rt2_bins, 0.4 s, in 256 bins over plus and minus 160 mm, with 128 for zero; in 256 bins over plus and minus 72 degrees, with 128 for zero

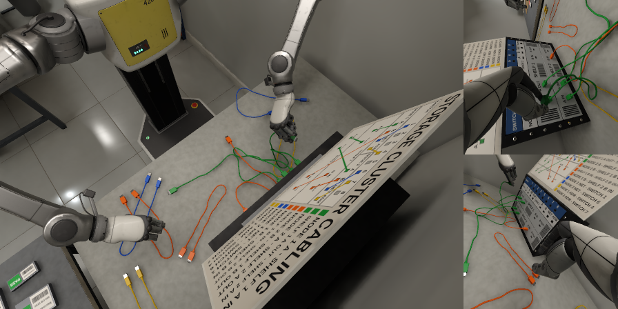R 620 -351 193, 13 22 -97, 66 71 25, 14, tips 15 29 134, 17 72 136, 7 47 80, -11 44 71. L 679 167 206, 67 20 -71, -29 96 0, 3, tips 16 -38 134, 17 -65 136, 7 -49 68, -11 -46 60. Base. Camera 830 -220 941, -29 24 -93, 65 76 -1

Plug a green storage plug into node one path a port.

0 128 128 128 128 128 128 221 128 128 128 128 128 128 128 128 128 128 128 128 158 106 141 128 128 101 255 128 128 128 128 128 128 128 128 128 128 128 128 128 128 128
